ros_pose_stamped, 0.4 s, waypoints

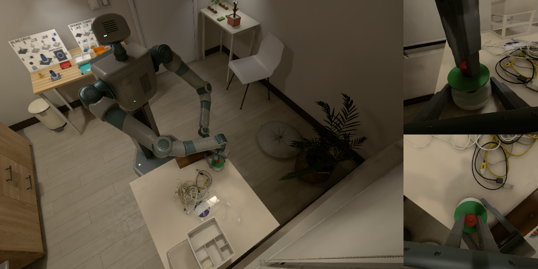R 649 103 82, 0 0 -100, -97 -23 0, 28. L 645 105 20, 81 -38 -44, -43 -90 0, 99. Base. Camera 956 -408 1290, -37 42 -83, 77 64 -2
right_pose: {position: {x: 0.6487, y: 0.1034, z: 0.0821}, orientation: {x: 0.783, y: -0.622, z: 0.000, w: 0.001}}
right_gripper: {position: 0.0283}
left_pose: {position: {x: 0.6454, y: 0.1052, z: 0.0197}, orientation: {x: 0.827, y: -0.185, z: 0.517, w: 0.117}}
left_gripper: {position: 0.0986}
base: {forward: 0.0000, left: 0.0000, turn_left: 0.000}

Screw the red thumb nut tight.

right_pose: {position: {x: 0.6489, y: 0.1040, z: 0.0828}, orientation: {x: 0.370, y: -0.929, z: 0.000, w: 0.002}}
right_gripper: {position: 0.0000}
left_pose: {position: {x: 0.6455, y: 0.1049, z: 0.0195}, orientation: {x: 0.828, y: -0.184, z: 0.517, w: 0.117}}
left_gripper: {position: 0.0886}
base: {forward: 0.0000, left: 0.0001, turn_left: 0.000}
